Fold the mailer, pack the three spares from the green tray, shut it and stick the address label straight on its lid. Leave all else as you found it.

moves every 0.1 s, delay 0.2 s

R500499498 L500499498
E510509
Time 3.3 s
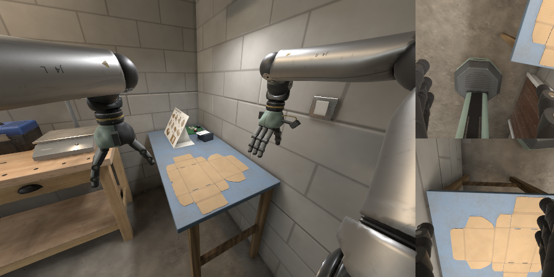C525 R560567375500600500416500445126t500425645i523574647m500574647r477574647e583496302 L438567337499600500584501555126t500576645i523426647m500426647r477426647e440503258 E466524

E535532
E567562
E593586
L499500498 E600593
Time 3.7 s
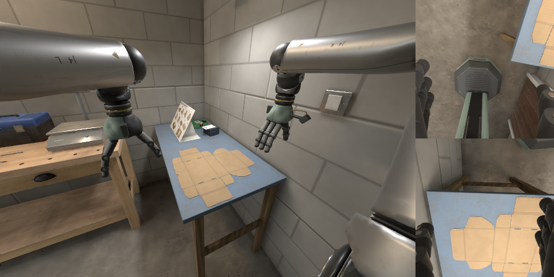C534 R584564363500600499408499460126t500425645i523574647m500574647r477574647e595493288 L458564346499600500592501540126t500576645i523426647m500426647r477426647e446499268 E476533

E586580
E555551
hold
hold
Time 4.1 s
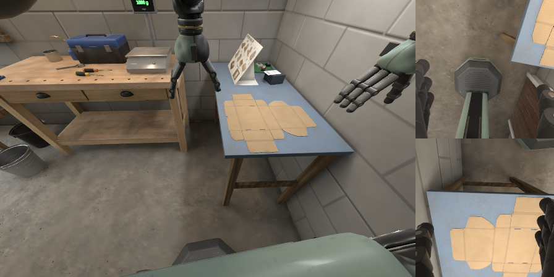C551 R623557331500600500400499491126t500425645i523574647m500574647r477574647e609486256 L498557356499600500600501509126t500576645i523426647m500426647r477426647e462493286 E495550

hold
hold
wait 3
R499496499 L499497498
R499491499e500492503 L499491498e502493501
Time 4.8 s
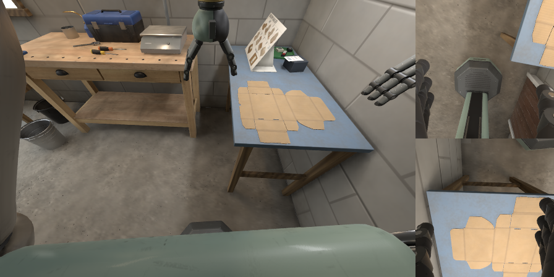C553 R627556327499600500400499495126t500425645i523574647m500574647r477574647e610485253 L502556356499600500600501505126t500576645i523426647m500426647r477426647e464492287 E497552

R499484499e501485502 L499485498e501486502
R499479499e501480502 L498480498e501481502
R498476498e499478503 L498477498e504480500
R499472498e496476504 L499472499e507479498
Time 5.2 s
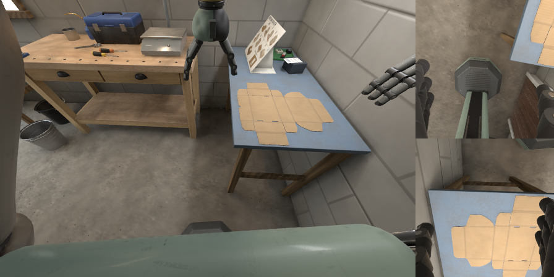C553 R627556327499600500400499495126t500425645i523574647m500574647r477574647e610485253 L502556356499600500600501505126t500576645i523426647m500426647r477426647e464492287 E497552

R499472499e496477504 L499473499e507480498
R499475499e498478504 L499476498e504481500
R499478499e500480503 L499479498e502481501
R499480499e501480502 L498480499e501481502
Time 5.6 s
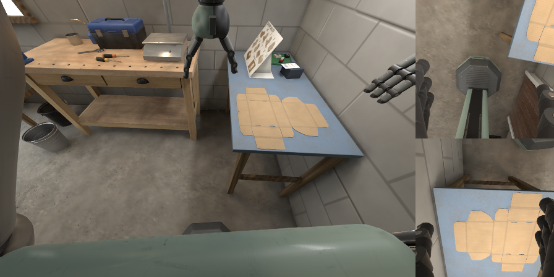C553 R627554327499600500400499495126t500425645i523574647m500574647r477574647e609486253 L503555356499600500600501505126t500576645i523426647m500426647r477426647e465493286 E497552

R499479499e501480502 L498479499e501481502
R499478498e500480502 L499479498e502481501
R499478498e499480503 L499478498e503482500
R499478499e499480503 L499478498e504482501
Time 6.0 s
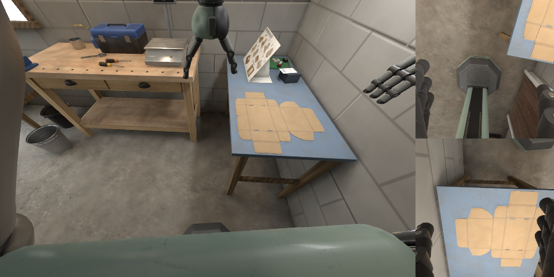C553 R627555327499600500400499495126t500425645i523574647m500574647r477574647e609486253 L502555356499600500600501505126t500576645i523426647m500426647r477426647e465493286 E497552

R498478499e500480503 L499479498e503482502
R498477499e500479503 L499478499e502480501
R499478498e500479503 L498479499e502480501
R499478498e500479503 L498478498e502481501
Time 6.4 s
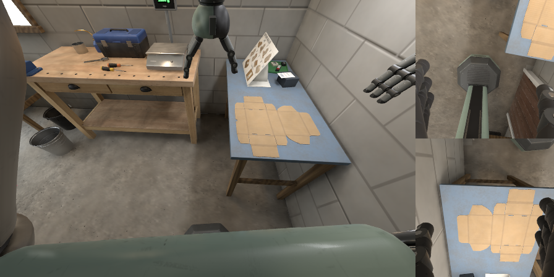C553 R627555327499600500400499495126t500425645i523574647m500574647r477574647e609486253 L503555356499600500600501505126t500576645i523426647m500426647r477426647e465493286 E497552

R499477499e500479503 L498478498e502481502
R499479499e501480503 L499480498e501481502
R499482499e503481502 L499483498e498481504
R498489498e503487502 L498489498e498487504
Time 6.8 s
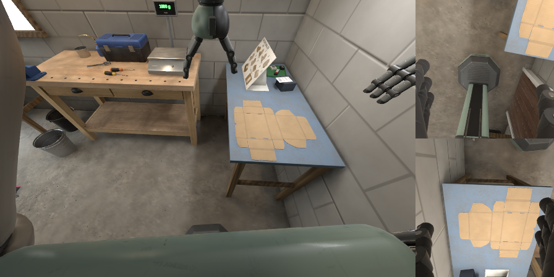C553 R627555327499600500400499495126t500425645i523574647m500574647r477574647e609486253 L503555356499600500600501505126t500576645i523426647m500426647r477426647e465493286 E497552

R498494498e501494502 Le501495502
L499499498
R499498499
L499498498
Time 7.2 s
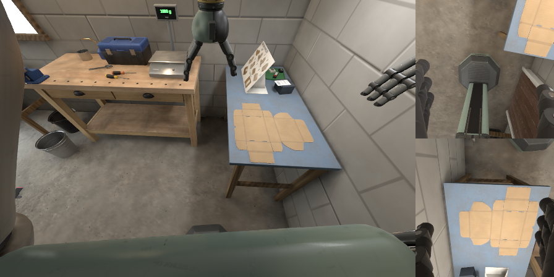C553 R627556327500600500400500495126t500425645i523574647m500574647r477574647e611486253 L502557356499600500600501505126t500576645i523426647m500426647r477426647e464492287 E497552

hold
hold
B501502498
B503505494
B506509489
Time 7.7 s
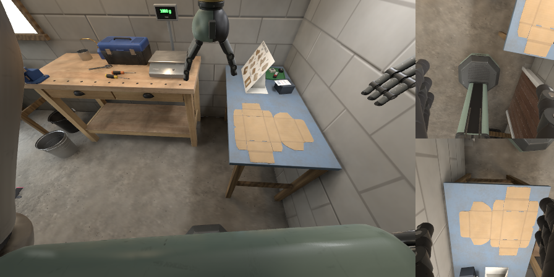C553 R627556327499600500400499495126t500425645i523574647m500574647r477574647e610485253 L502556356499600500600501505126t500576645i523426647m500426647r477426647e464492287 E497552

B509514484
B511519479
B514523475
B516526471
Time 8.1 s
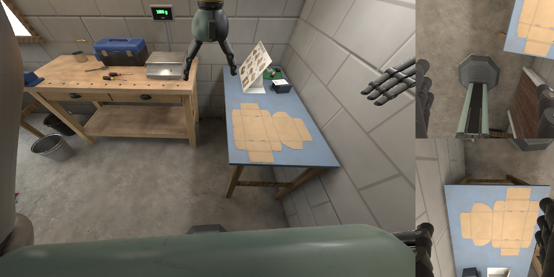C553 R626556327499600500400499495126t500425645i523574647m500574647r477574647e609485253 L502556356499600500600501505126t500576645i523426647m500426647r477426647e463492287 E497552

B519530466
B522534460
B524538456
B526540453
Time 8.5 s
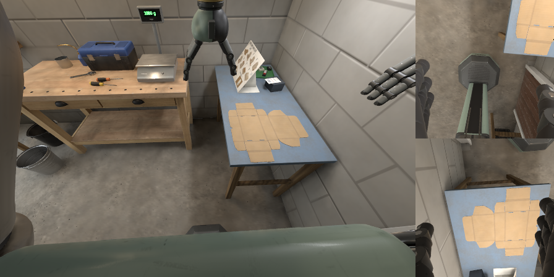C553 R627556327499600500400499495126t500425645i523574647m500574647r477574647e608485253 L502556356499600500600501505126t500576645i523426647m500426647r477426647e463492289 E497552

B529544449
B531547445
B532549443
B534552440
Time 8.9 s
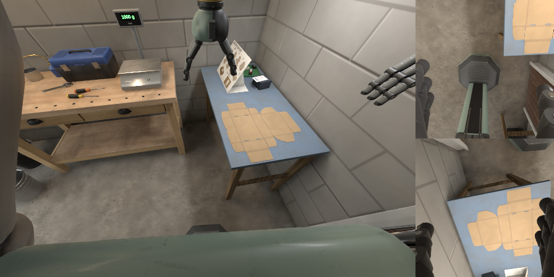C553 R627556327499600500400499495126t500425645i523574647m500574647r477574647e610485253 L502556356499600500600501505126t500576645i523426647m500426647r477426647e464492287 E497552

B536555437
B538557433
B539557432
B541559430
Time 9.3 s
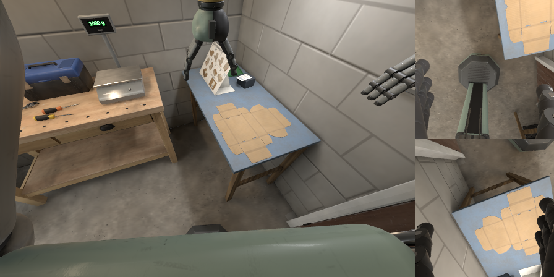C553 R627556327499600500400499495126t500425645i523574647m500574647r477574647e610485253 L502556356499600500600501505126t500576645i523426647m500426647r477426647e464492288 E497552

B541561429
B542562428
B541561429
B543563426
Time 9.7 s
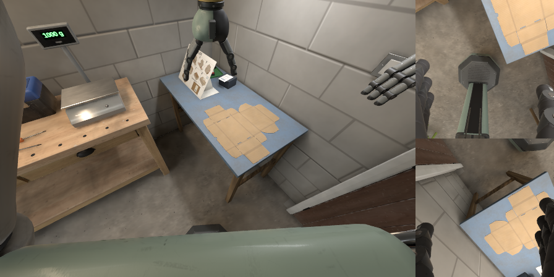C553 R627556327499600500400499495126t500425645i523574647m500574647r477574647e610485253 L503556356499600500600501505126t500576645i523426647m500426647r477426647e465492287 E497552

B543562426
B543562426
B542561427
B541561429
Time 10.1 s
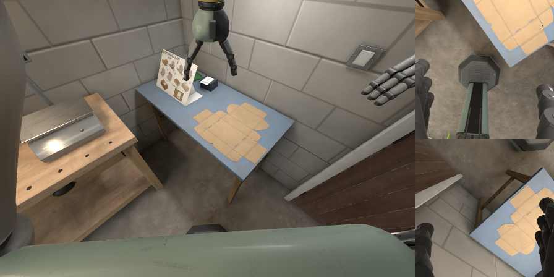C553 R627556327499600500400499495126t500425645i523574647m500574647r477574647e608486252 L503556357499600500600501505126t500576645i523426647m500426647r477426647e463492291 E497552

B541561429
B540559431
B537555435
B537555436
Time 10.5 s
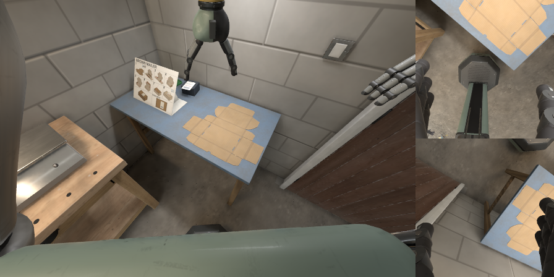C553 R627556327499600500400499495126t500425645i523574647m500574647r477574647e608486252 L503556356499600500600501505126t500576645i523426647m500426647r477426647e463492290 E497552

B535553438
B533550441
B531547445
B530545448
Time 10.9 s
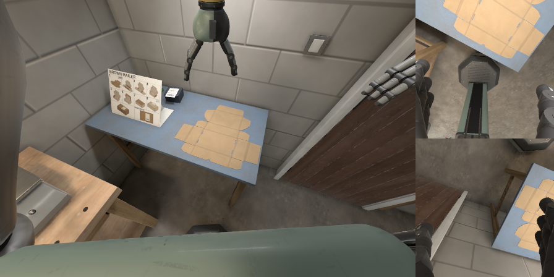C553 R627556327499600500400499495126t500425645i523574647m500574647r477574647e611486253 L503556356499600500600501505126t500576645i523426647m500426647r477426647e465492287 E497552

B527542451
B525539455
B522535460
B520532463
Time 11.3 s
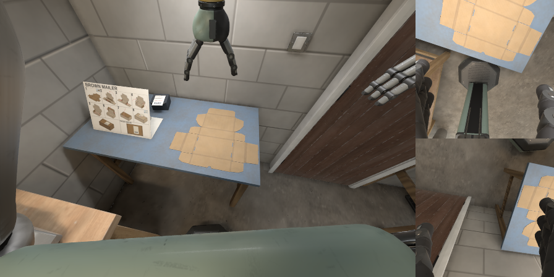C553 R627556327500600500400499495126t500425645i523574647m500574647r477574647e611485253 L503556356499600500600501505126t500576645i523426647m500426647r477426647e465492287 E497552

B518528467
B515524472
B512520477
B510516482
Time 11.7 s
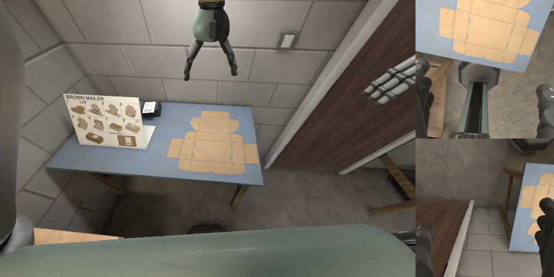C553 R627556327499600500400499495126t500425645i523574647m500574647r477574647e611485253 L503556356499600500600501505126t500576645i523426647m500426647r477426647e465492287 E497552

B507512487
B504507492
hold
hold
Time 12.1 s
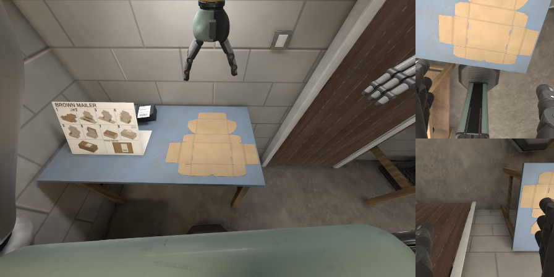C553 R627556327500600500400499495126t500425645i523574647m500574647r477574647e611485252 L503556356499600500600501505126t500576645i523426647m500426647r477426647e465492287 E497552

hold
hold
hold
hold
